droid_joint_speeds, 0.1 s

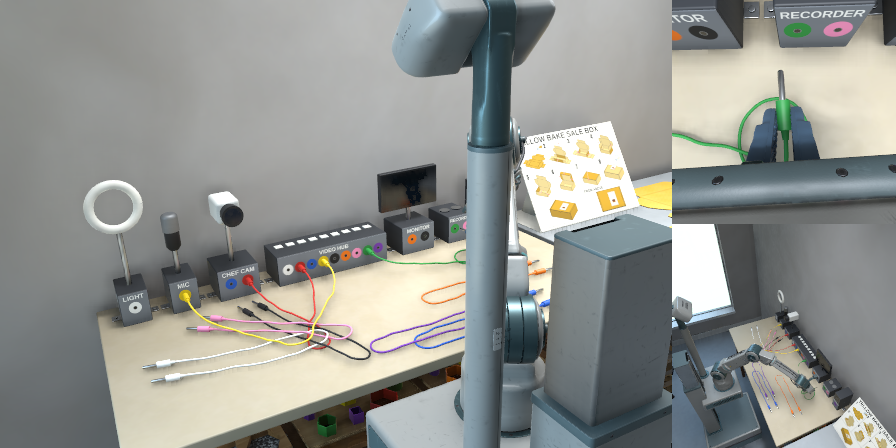R joints 33 44 -10 79 43 43 -72, 643 -370 75, 50 5 -86, 8 -100 0, 13. Torso joints 420. Base. Camera -633 593 703, 86 -37 -35, -41 -91 -6

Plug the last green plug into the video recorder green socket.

[-0.04, 0.25, -0.02, -0.28, 0.02, -0.04, 0.22, 1.00, 0.000, 0.000, 0.000, 0.00]
